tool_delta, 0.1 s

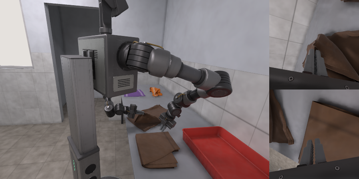R 223 551 802, -23 94 26, 62 34 -71, 6. L 90 521 987, 93 26 27, -22 96 -18, 3. Base. Camera 638, 1 30 95, 100 -4 0

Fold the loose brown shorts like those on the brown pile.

R500500500500500500502 L493498500507500502499 B500500500
